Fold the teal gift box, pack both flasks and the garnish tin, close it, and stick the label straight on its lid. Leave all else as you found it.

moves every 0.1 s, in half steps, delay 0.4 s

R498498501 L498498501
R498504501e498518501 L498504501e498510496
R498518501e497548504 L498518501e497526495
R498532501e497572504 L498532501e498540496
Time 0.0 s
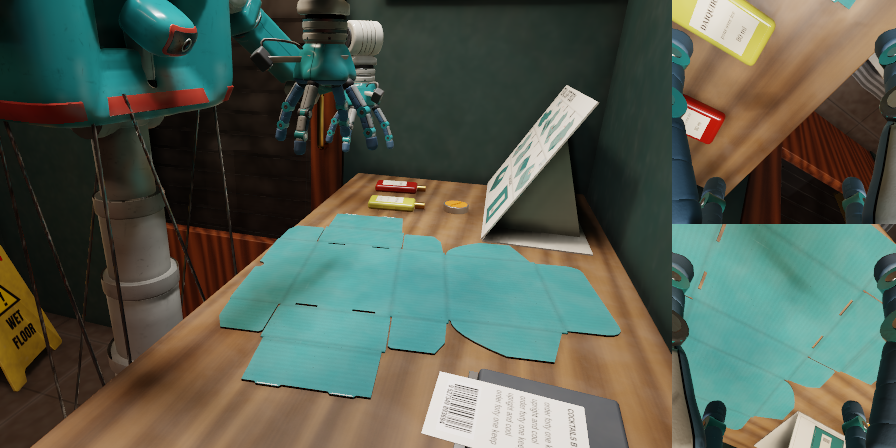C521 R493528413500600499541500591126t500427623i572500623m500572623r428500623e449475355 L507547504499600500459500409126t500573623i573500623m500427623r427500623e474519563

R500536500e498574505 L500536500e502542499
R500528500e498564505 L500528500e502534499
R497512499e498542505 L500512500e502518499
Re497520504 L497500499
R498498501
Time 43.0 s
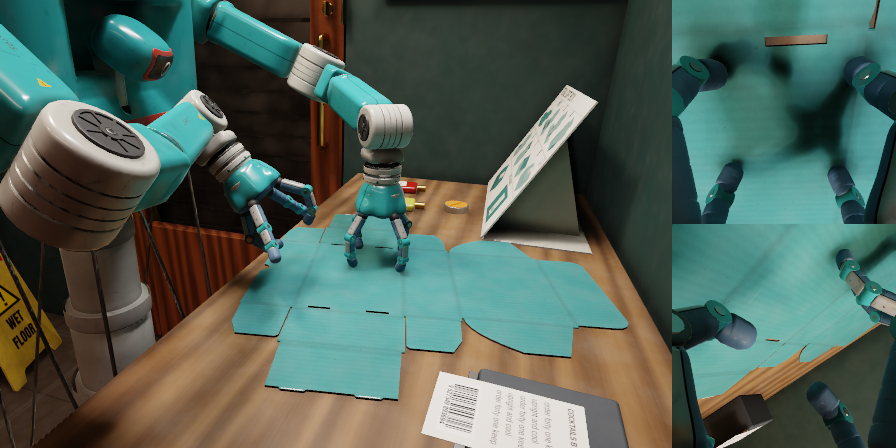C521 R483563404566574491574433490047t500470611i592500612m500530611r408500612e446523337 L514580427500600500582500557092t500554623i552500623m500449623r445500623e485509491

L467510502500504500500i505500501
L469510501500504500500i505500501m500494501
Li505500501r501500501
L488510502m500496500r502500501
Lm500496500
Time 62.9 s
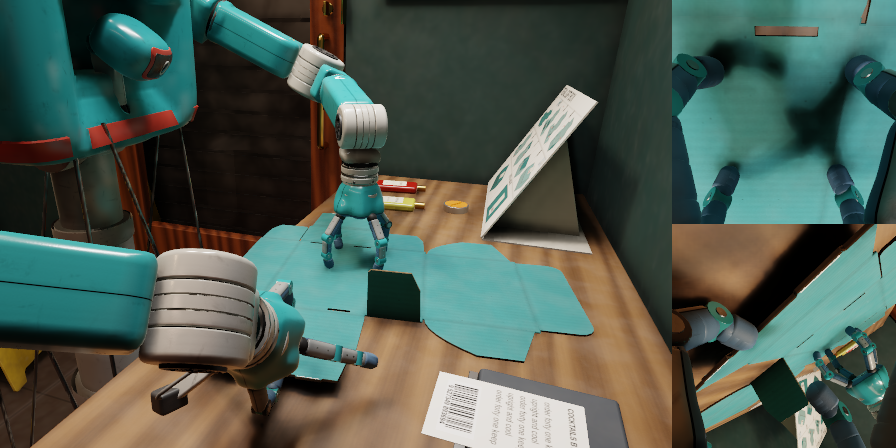C521 R484573350514563576512423562044t500472611i596500608m500530611r405500610e409516298 L505580426500600500582500557097t500555623i554500623m500444623r446500623e485510494

R505480527479500503500t500497503
R505482527477500503500t500496503 Li510500500
R504488520486498503500
Lr495500499
Rt500498502 Li511500500
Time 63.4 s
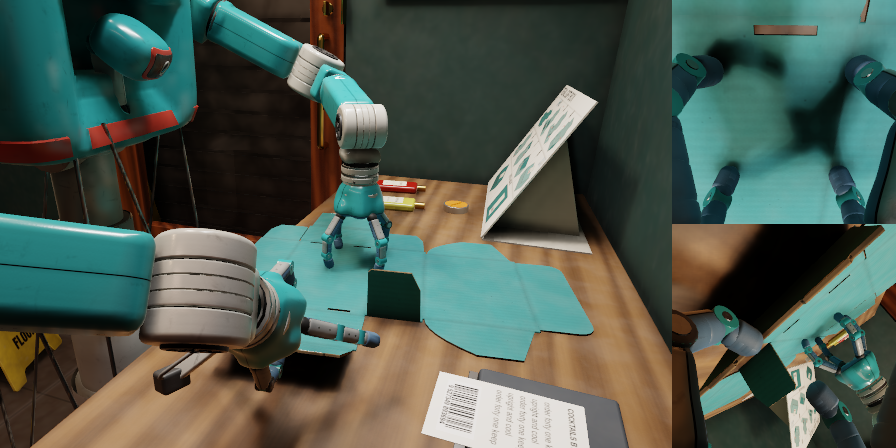C521 R485568353514567573512426566042t500474610i596500608m500530611r405500610e411511296 L505580426500600500582500557097t500555623i554500623m500444623r444500623e485510494

Rt500498502
Rt500498502 Lr498500500
R501498511500500500500 Lr499500500
R504494520490500503500 Lm500501501r500500501
R506488531478498505500 Lr501500501
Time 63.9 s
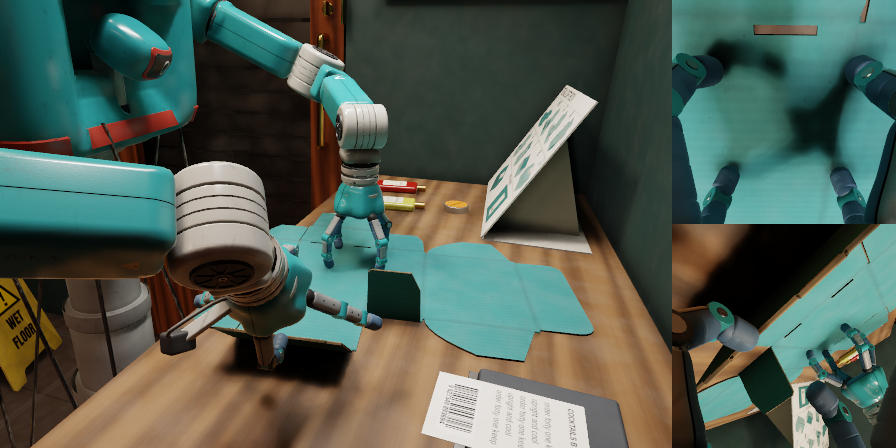C521 R485566355512574567513432572045t500471611i596500608m500530611r405500609e413508295 L505580426500600501582500557097t500555623i555500623m500444623r441500623e485510493

R507484537469498506500t500500501 Lr502500501
R504484532464500506500t500500499 Li509500499r502500500
R504488532464500506500 Lr503500500
R506492531465500507500 Lm500502500r504500500
R505494522475500504500t500500499
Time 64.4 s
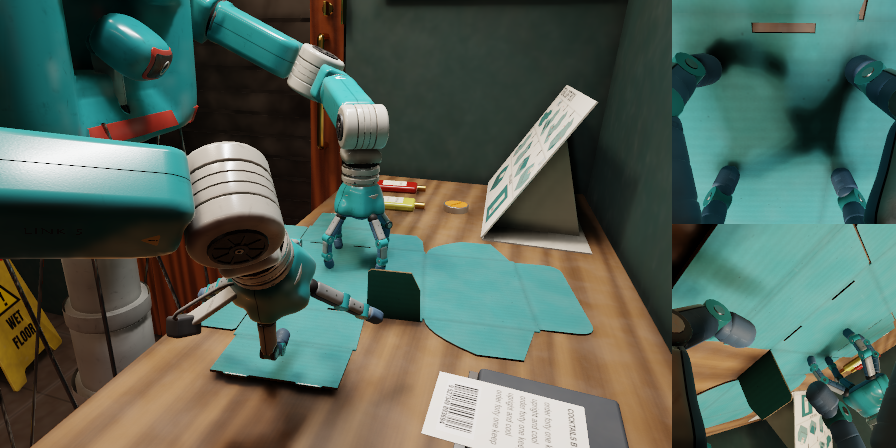C521 R486565359510581558514441580047t500469613i596500608m500530611r405500609e419505296 L505580426500600501582500557097t500555623i556500623m500445623r441500623e485510493

R502496508 Lr505500500
R495500487511500499500
R494506469528500496500 Li508500500r505500501
R493512458528500494500e448506471 Lr505500501
R493516458522500495500
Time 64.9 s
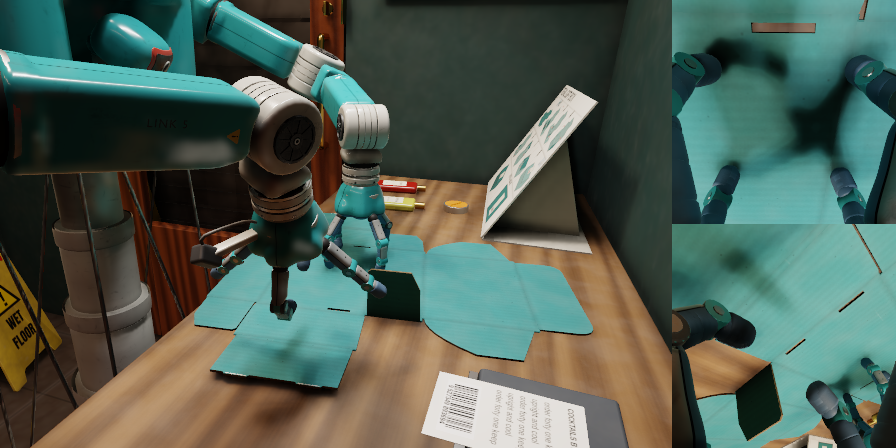C521 R487563365506594534517465592047t500470612i596500608m500530611r405500609e430501301 L505580426499600500582500557097t500555623i556500623m500445623r442500623e485510493

R495518462
R493516465498502501500 Li507500500r505500501
R463498482488518504500
R425476504481540506500 Lm500503501r505500501
R419476530481554508500e454482477 Li506500500r505500501
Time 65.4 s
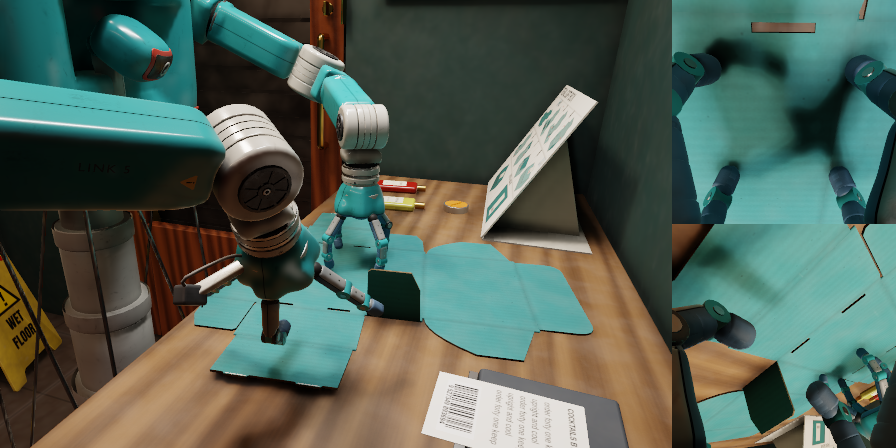C521 R485566358509586550515450585047t500470611i596500608m500530611r405500609e420502296 L505580425500600500582500557097t500555623i556500623m500445623r444500623e485510493

R435494551489560508500
R446506564491566509500 Lr505500501
R448512572491570509500 Li505500500
R449514578490574507500 Lm500503500
R451516581490580507500
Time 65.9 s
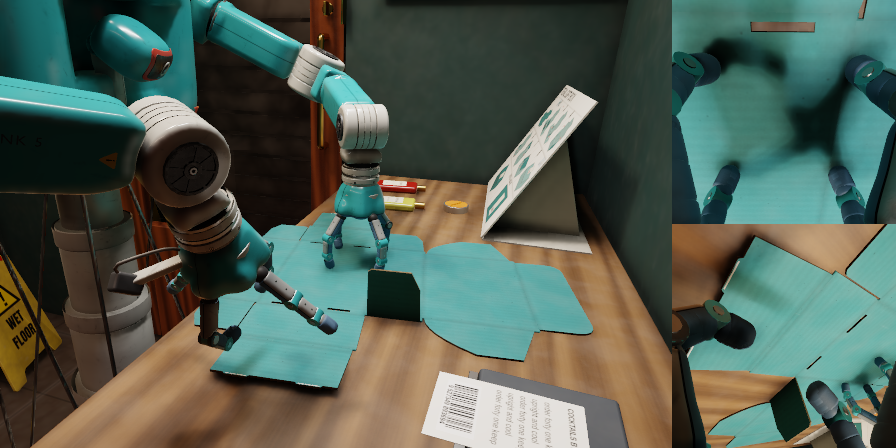C521 R471565357518592536543460581047t500470611i596500608m500530611r405500609e410500291 L505580425500600500582500557097t500555623i556500623m500445623r445500623e485510493

R454516584490580507500
R467522586495574507500 Li504500500
R486530587498566508500 Lr506500501
R502538588499558507500
R513540582501548506500
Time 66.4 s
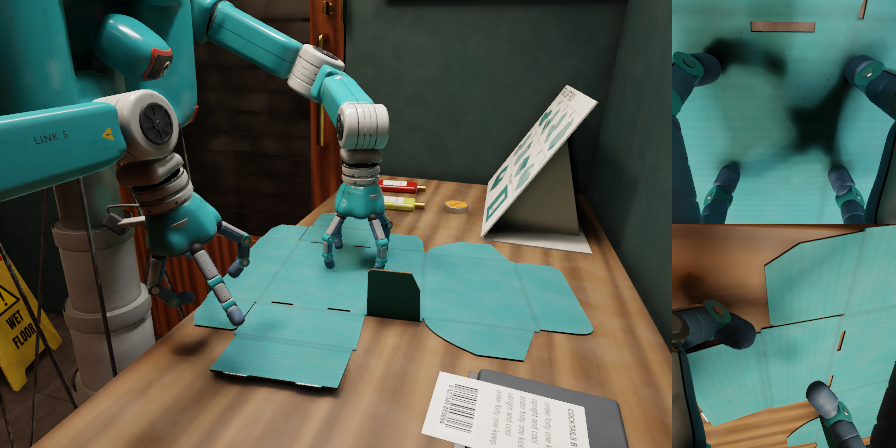C521 R459568375528595514584469544047t500470611i596500608m500530611r405500609e414518301 L505580425500600500582500557096t500555623i556500623m500445623r445500623e485510494

R512528560502532504500 Li503500501
R506514533501516502500
R502506512500506500500 Lm500502500
Li502500501
hold
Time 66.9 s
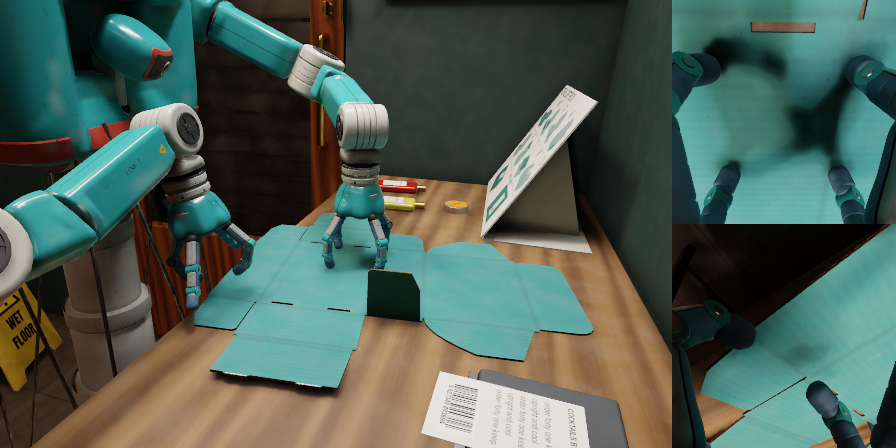C521 R456578397524597497596475490047t500470611i596500608m500530611r405500609e420542332 L505580425500600500582500557096t500555623i556500623m500445623r445500623e485510494

hold
hold
Lm500501501
R503498501 Li501500502r507500501
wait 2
R500500500501500497500 Lr507500500
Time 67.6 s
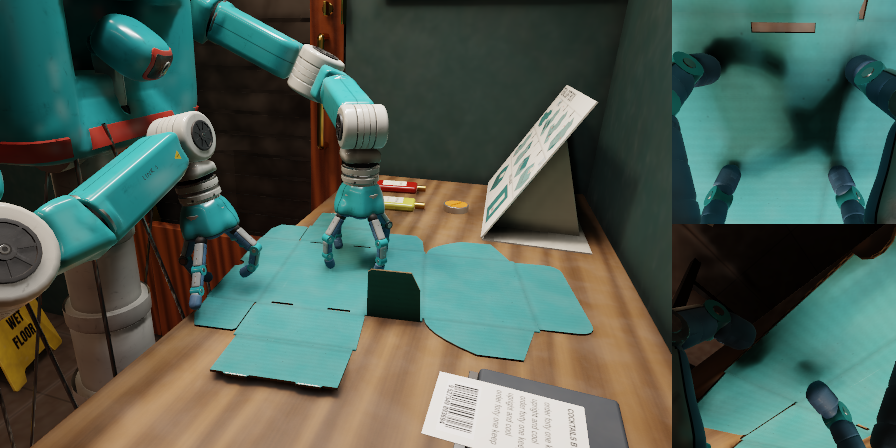C521 R457580401524597495596476483047t500470611i596500608m500530611r405500609e421544338 L505580425500600500582500557096t500555623i556500623m500446623r444500623e485510494

R499502503497500481500 Li501500501m500500501
R498506505494500464500 Lm500499500
R498506505493500458500
R500506504492500461500 Li500500501
R510504501495500471500 Lr504500501
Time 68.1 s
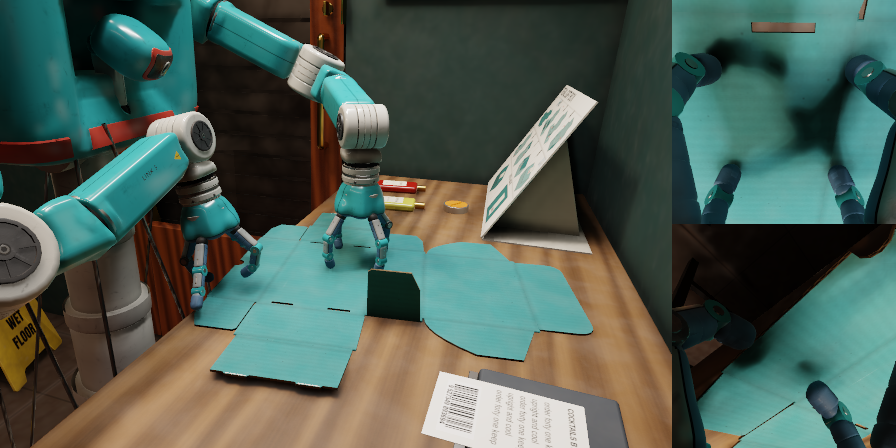C521 R457580401526596495595473483047t500470611i596500608m500530611r405500609e421544338 L505580425500600500582500557095t500555623i556500623m500446624r445500623e485510493

R518500499498500483500e510494497 Lr503500501
R517490498e515492499
R511480499 Lr503500501
R508474498t500501500 Lr502500501
R511472494
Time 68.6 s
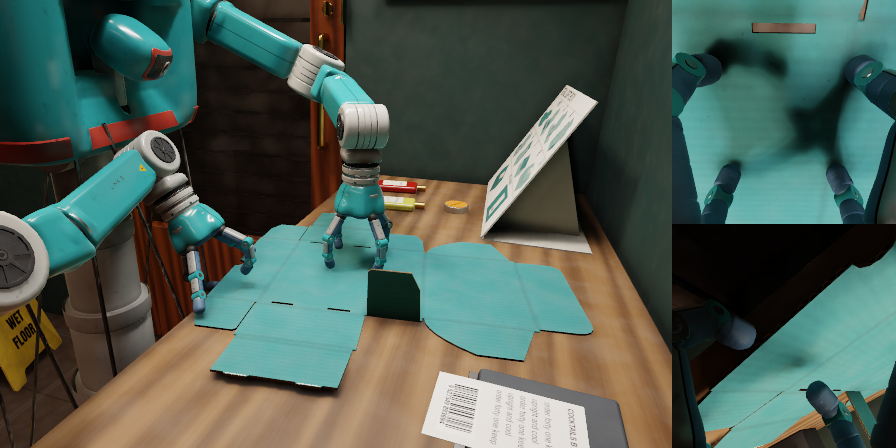C521 R459582402555583490581444485047t500470611i596500608m500530611r405500609e417545337 L505580426499600500582500557096t500555623i555500623m500446623r447500623e485510493

R513470491t500504499 Li500500501
R515468485t500505498 Li500500501m500499499r501500500
R517466477 Li500500501
R521466472t500506498 Li501500500
R523468471501500506500t500506498 Lr502500501
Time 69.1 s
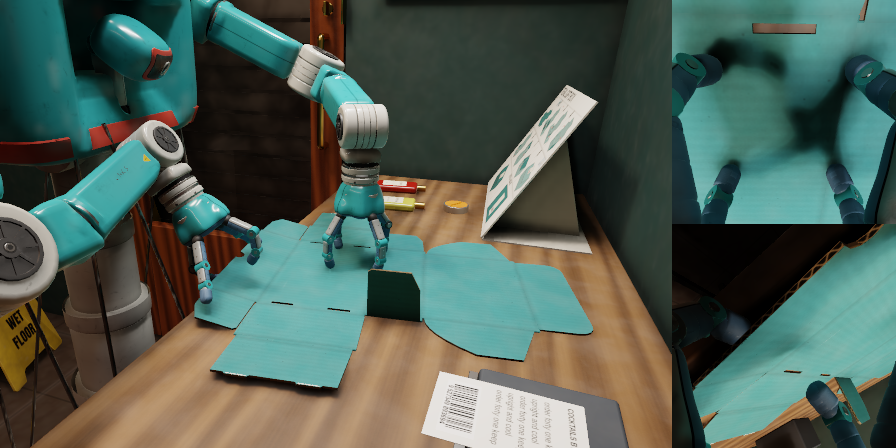C521 R462576401556582490581443486050t500467612i596500608m500530611r405500609e420544336 L505580426500600500582500557096t500555623i555500623m500446623r447500623e485510493

R528472471502500512500t500507498 Lr502500501
R536478474502500517500t500507497e524476482 Li504500501m500500501
R542482477503500521500 Li505500501
R548486483503500523500 Li507500501
R552492488503500523500t500502499m500499499r499500499 Li508500501m500501500r504500501
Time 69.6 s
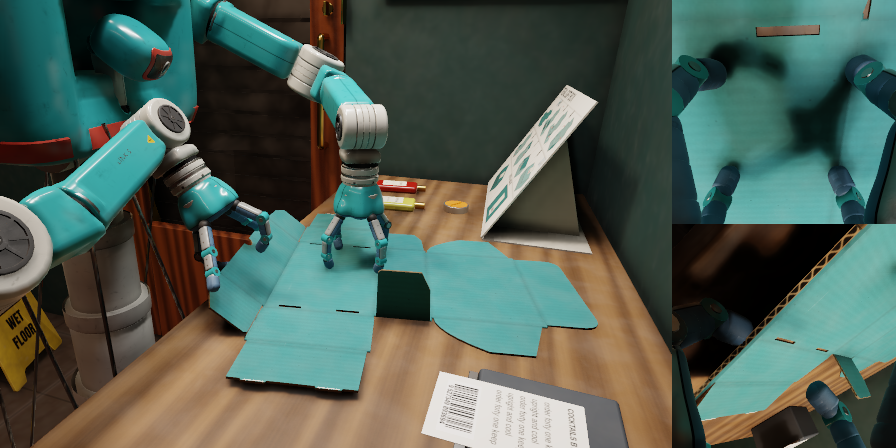C521 R467568394553584491583446485048t500468613i596500608m500530611r405500609e423539331 L505580425500600500582500558097t500555623i552500622m500445623r445500623e485510493

R554504491503500523500i499500501m500495498r501500500 Li509500501
R554514491503500523500t500504499i497500503m500491496r502500502 Li510500501
R550522491504500520500t500510496i495500504m500485492r504500503 L498520508i511500501
R544528492504500516500t500511496i493500505m500486493r505500504 Li512500501
R537538493501500511500t500512495i494500504m500487493r505500504
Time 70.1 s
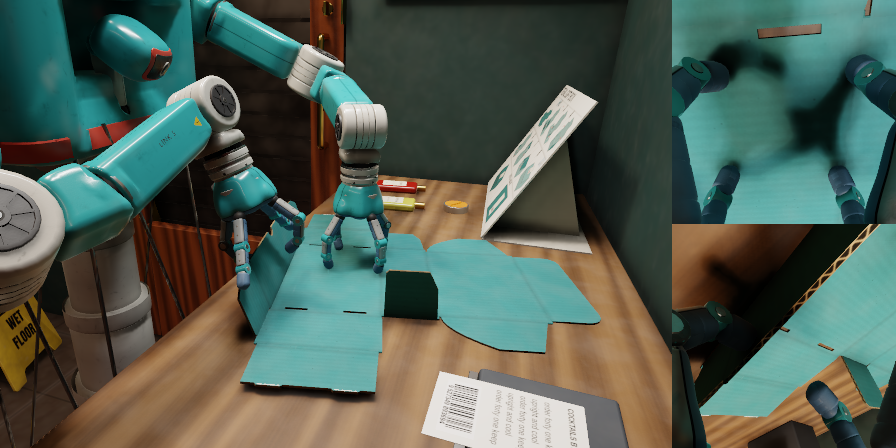C521 R477566391537593493591462484046t500470611i596500608m500529611r405500609e429535330 L505580425500600500582500558097t500555623i550500622m500445623r445500623e485510494

R533540494501500506500t500504499i495500504m500497500r505500504 Li513500500
R519530494t500499503i507500495m500510508r498500499 Li514500500
R504518495t500496505m500515509r497500498 Li515500500
R494504497r497500497 Li515500500m500499500
R486490499t500495506m500509502r497500497 Li516500500
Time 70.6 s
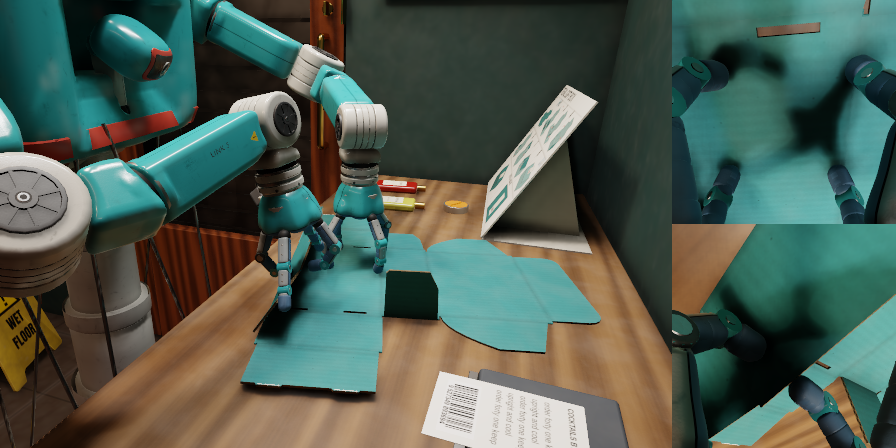C521 R488572389523597495596477483022t500477608i589500614m500512603r407500612e435532333 L505580425500600500582500558096t500555623i551500623m500445623r445500623e485510493

R476478502499500498500t500493505i502500498r497500497 Li517500499
R469474506498500496500i502500498m500503500r497500497
R464478508t500494502m500503500r499500499 Li517500498r501500500
R461482508 Li518500498
R459488509r501500501e488504491 Li518500497r500500501
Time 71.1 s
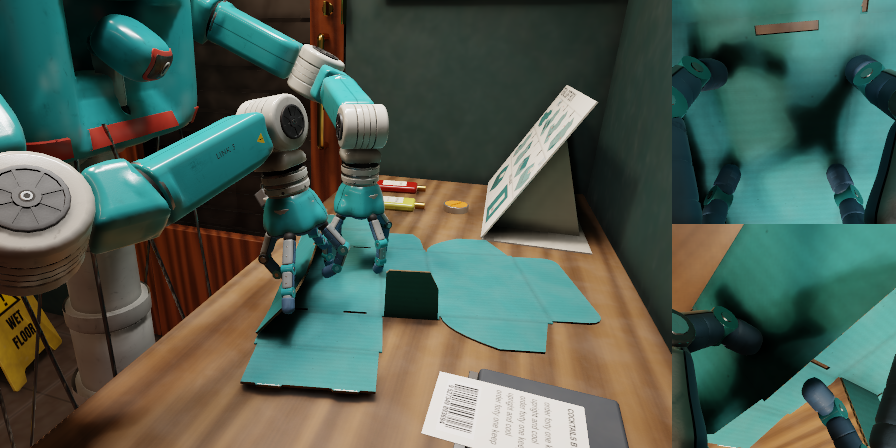C521 R488572389522597496596478483040t500473611i595500610m500526611r405500609e435532333 L505580425500600500582500557096t500555623i552500624m500446623r447500623e485510493

R456494508t500501499 Lr500500501
R455500509t500503498 Lr500500501
R456498508t500504497 Li494500501
R464478501500492504500e508484482 Li488500502
R472456495499482510500e536454469 Li487500502
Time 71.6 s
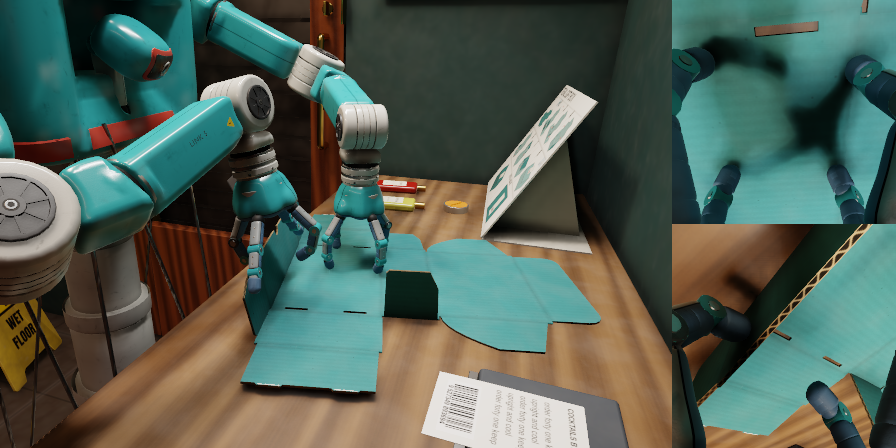C521 R478567390524597495596476483051t500466614i595500610m500530611r403500608e433533332 L505580425500600500582500557096t500555623i564500623m500445623r446500623e485510493

R479450491497480511500e540444469 Li487500502
R482458492498484508500e533452477 Li486500501
R489474497498492505500e518472488 Li486500501
R497490499 Li485500501r500500499
Li486500501m500501501
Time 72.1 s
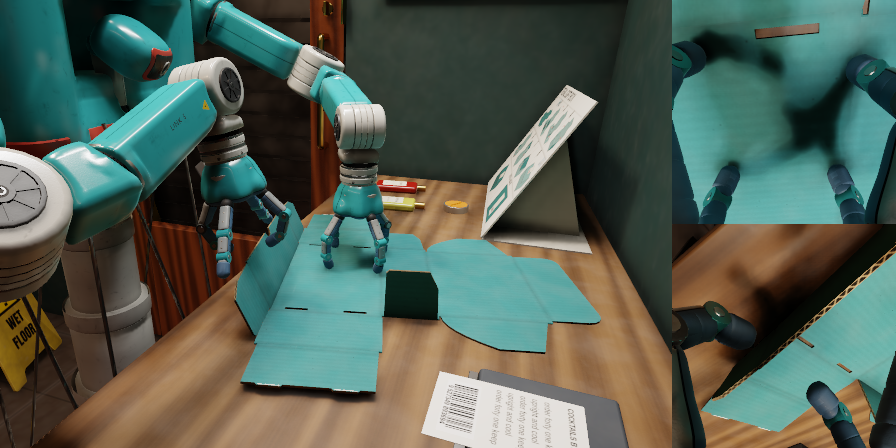C521 R468561391520598496598480491047t500470611i595500609m500530611r404500608e434530328 L505580425501600499582500557097t500555623i564500622m500445623r445500624e485510494

Li486500502r501500500
R505498493501500502500 Lt500499500i487500502
R525498457501502511500e506452451 Li488500502
R547498415504504520500e503418421 Li488500502
R558496393504504525500e489426424
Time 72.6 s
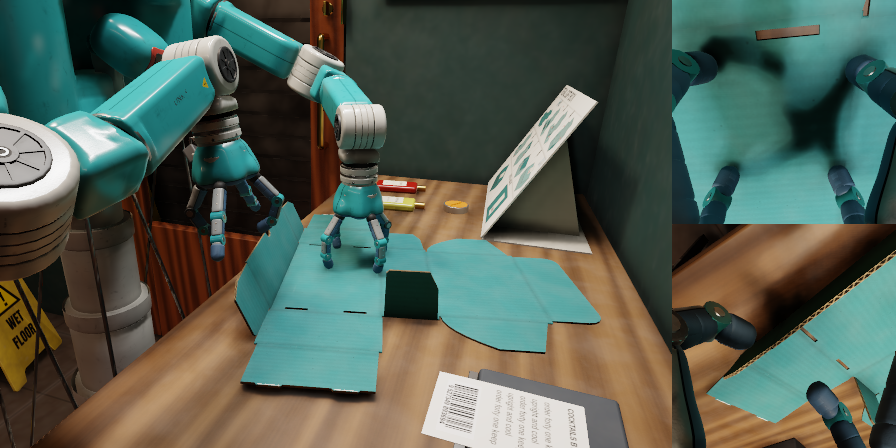C521 R466557390517598496598483496047t500470611i595500609m500530611r404500608e438524325 L505580425500600500582500557097t500555623i556500622m500444623r445500623e485510494

R559500395504504525500
R567510409504502525500 Lt500499501
R575524425503502523500 Li489500502m500502501
R583540444501502522500 Lr503500501
R590552460500500521500
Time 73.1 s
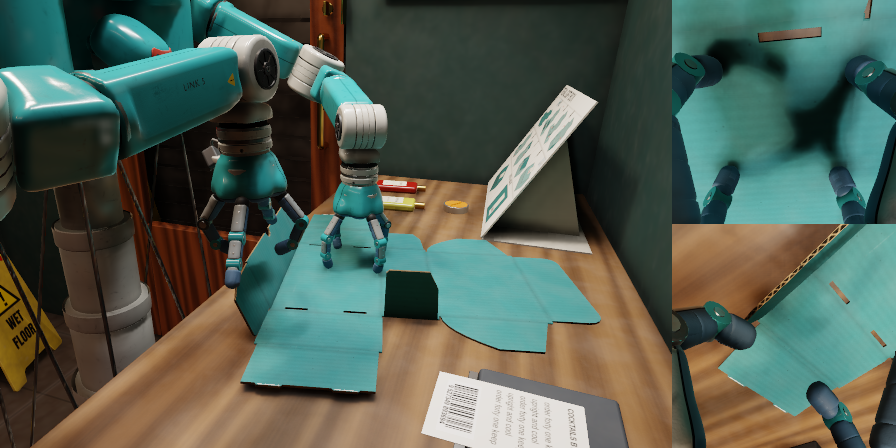C521 R475557372502600499600498494047t500470611i595500609m500530611r404500608e437511312 L505580426500600500582500557097t500555623i555500623m500444623r444500623e485510494

R584554470501500518500
R573550476501500515500
R559546479499500512500 Lr504500501
R542544484498500508500 Lm500503501
R522542490
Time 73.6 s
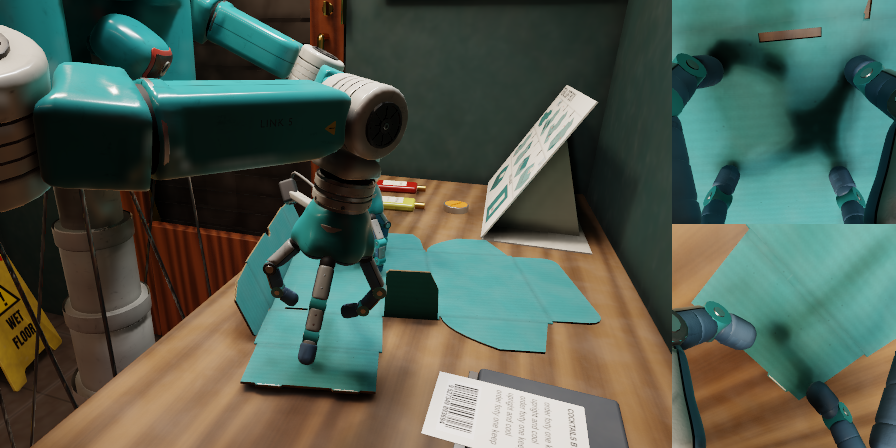C521 R496566355481598502598519492047t500470611i595500609m500530611r404500608e443508316 L505580426500600500582500557097t500555624i555500623m500445623r444500623e485510494

R507538496500500500500 L499516503t500500499
R497528499500500500500 L499512503r505500500
R487514500 L500506500i490500501m500503500
R476502502500502500500 L499504498499504498500
R470502500500506500500 L499502498499506498500r504500501
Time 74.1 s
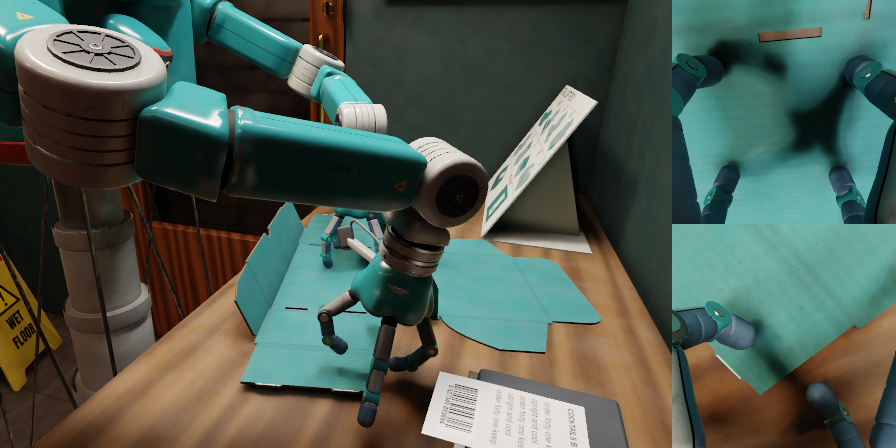C521 R507580351472596502596528493047t500470611i595500609m500530611r404500608e454509335 L505580426499600500582500557097t500555624i554500623m500445624r444500623e485510494

R470500500500510500500 L500502500499508498500i491500501
R470500503499510503500 L500502500499510498500m500499500
R468500504499510503500m500500502 L500502500499512498500i494500501r501500501
R468502504501510502500 L501502502499510498500i496500500r499500500
R474488503500510500500 L499504503499508498500
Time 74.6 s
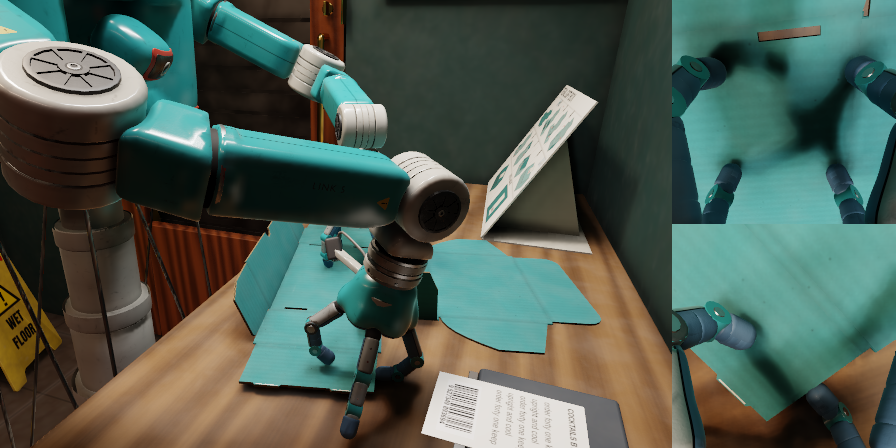C521 R503581351473596503596527490047t500470611i595500609m500530610r404500608e451512330 L505580426499600500584500555094t500554623i552500624m500447624r447500623e485510494

R483460502499508498500 L498510501i498500500
R485430510496510493500e488474461 L500514500i499500500r498500499
R470414525493518483500 L500516500i500500501m500499500
R453410535492524477500m500499499 L499518503i501500501r497500500
R443408538492528473500 Li501500501m500499500r496500500
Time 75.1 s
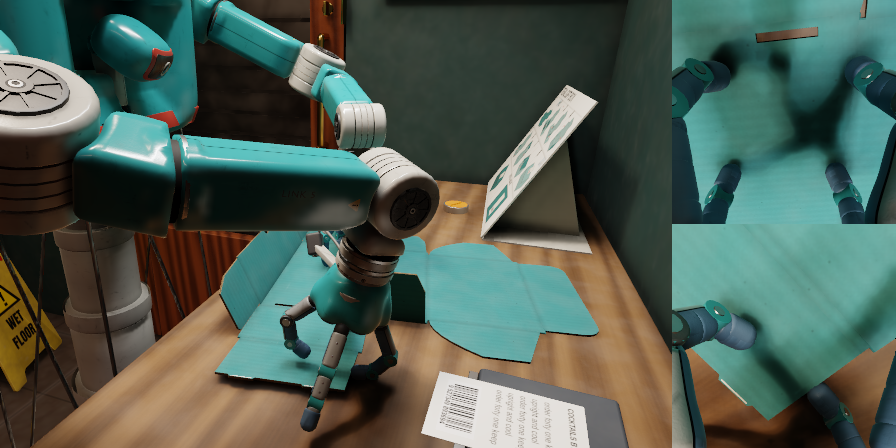C521 R496579352474596505595527481048t500470611i595500609m500531612r404500608e445514323 L505580426500600500588500547095t500555623i550500624m500446624r448500624e485510494

R451422536493526474500 Li502500501
R469448523495518482500 Li503500501r495500500
R486474512498508492500
Li504500501r494500500
Li505500501m500498499r493500500
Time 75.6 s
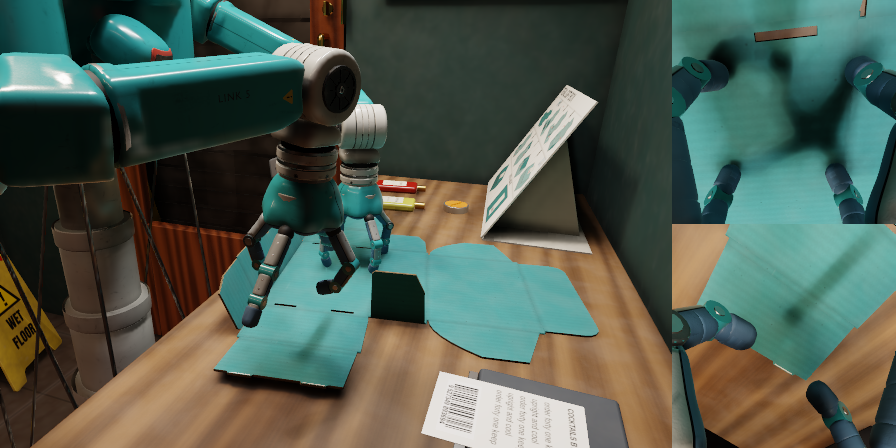C521 R486557360494600501592506462046t500470611i595500609m500530612r404500608e438508311 L505580426500600500588500547095t500555623i551500623m500446623r448500623e485510493

L499516503i506500501
Li507500501m500498500
Rt500499501i501500499m500502501r501500501 Li507500501m500500501r494500500
Rt500491508i496500504m500510508r506500505 Li507500501m500501501
Rt500478513i487500509m500525513r514500510 Lr495500500
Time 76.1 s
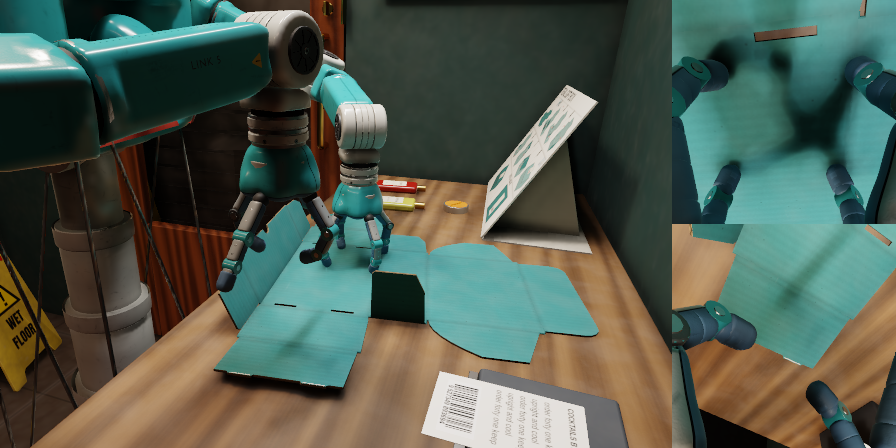C521 R483552362500600500590500457046t500470611i595500609m500530611r404500608e436507308 L505580425500600500588500547096t500554623i551500623m500445623r446500623e485510493

Rt500468512i480500512m500537511r520500513 Li508500500
Rt500469506i481500511m500533505r519500511 Lr498500500
Rt500478500m500522499 Li509500500m500502500
Rt500487498i494500503 Li510500500r499500500
hold
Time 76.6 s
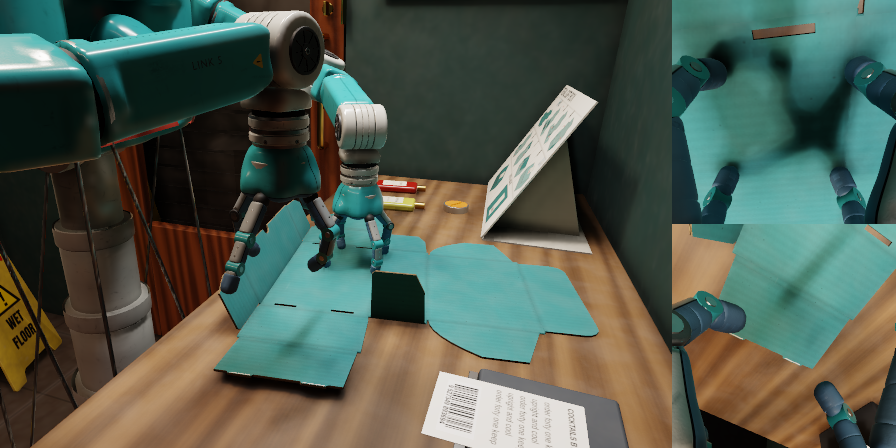C521 R483552362500600500590500457075t500457621i589500615m500544622r411500614e436507308 L505580425500600501588500547097t500554623i552500623m500444623r443500623e485510493

Rm500501500 Li510500500m500502500r499500500
R496498502500502500500t500502500i497500501m500497501r503500501 Li511500500m500502500r500500501
R494498506500506500500t500508502i489500503m500489503r511500503
R490500507500508500500t500505500i495500500m500495500r505500500 Lr501500500
R490502510500508500500t500503499m500497499r503500499 L497518506498500501500i511500499m500500501
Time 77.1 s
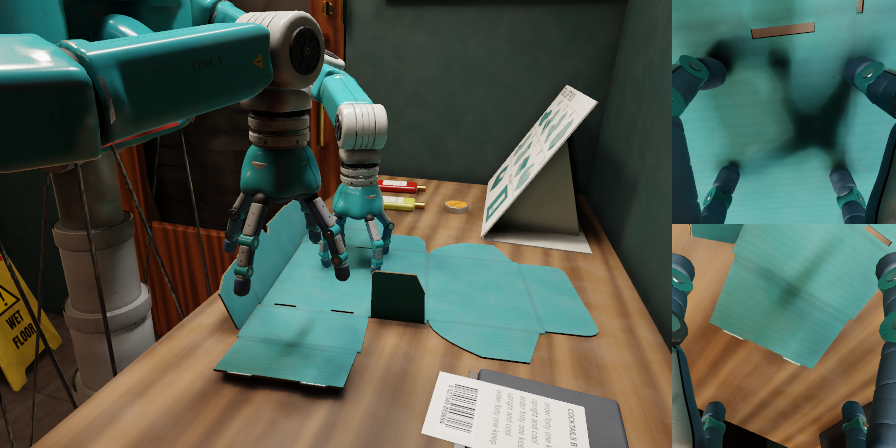C521 R483552362500600500590500457126t500427623i573500623m500573623r427500623e436507308 L505580425500600501588500547096t500554623i553500623m500445623r443500623e485510493

R490500510500508500500t500501499i500500498m500499498r500500498 Li511500499m500499500
R489500508500508500500t500502499i498500499m500498499r502500499 Li511500499r501500500
R490500507500508500500t500503500i497500500m500496500r504500500 Li511500499
R490500507500508500500t500504500i496500500r504500500
R490500510500508500500t500504500i496500500m500495500r504500500
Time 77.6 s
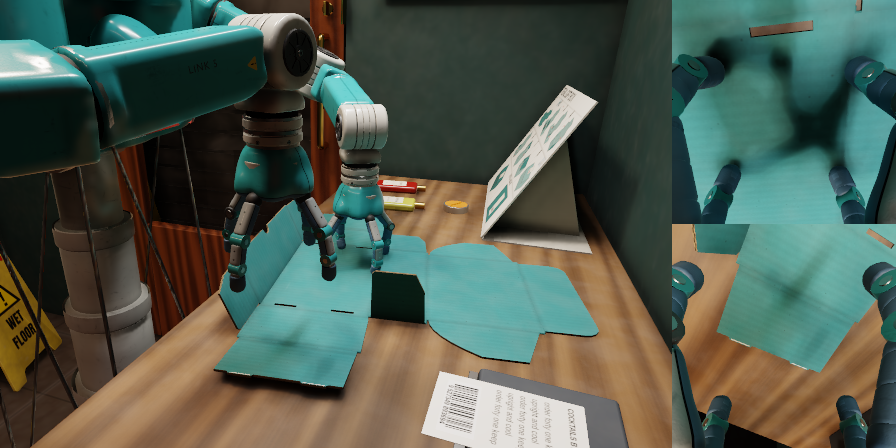C521 R481553364500600500588500452119t500433623i567500624m500566624r434500624e436508309 L505580425500600501588500547095t500554623i554500623m500446623r444500623e485510493

R490500510498508501500i496500500r504500500 Li511500499m500499500r501500500
R489500508498508501500t500503500i496500500m500496500r504500500
R490500507500508500500t500503500i496500500m500495500r504500500
R489500508500508500500t500508500i496500500m500495500r504500500 L496516509r502500501
R489500508500508500500t500503500i496500500m500495500r504500500
